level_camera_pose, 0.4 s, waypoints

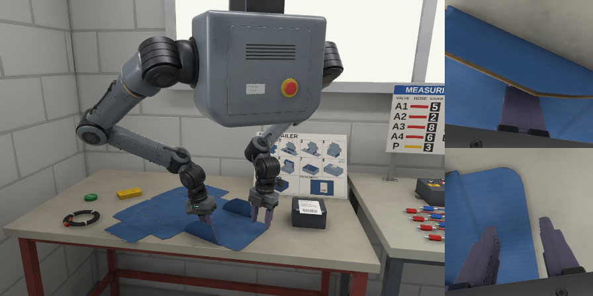R 138 555 1065, -7 100 5, 80 9 -60, 45. L -52 582 1064, 24 97 6, -88 19 44, 0. Base. Camera 599, 0 26 97, 100 0 0
R534639516493600505580509440045 L487645516524597506412519544000 B500500500

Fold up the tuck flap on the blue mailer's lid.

R533645517493600505579509440045 L487648515523597506412518544000
